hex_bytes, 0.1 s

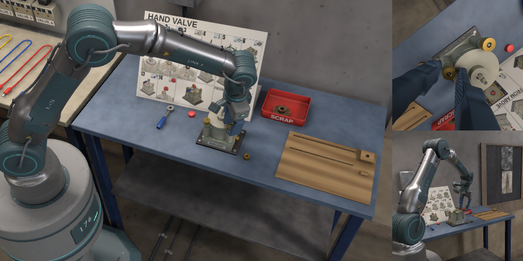R 94 936 874, -6 98 19, -29 -20 94, 29. Base. Camera 1055, -1 75 67, 100 1 0

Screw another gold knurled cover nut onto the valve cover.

8277FC8017F389553DAEB800800800
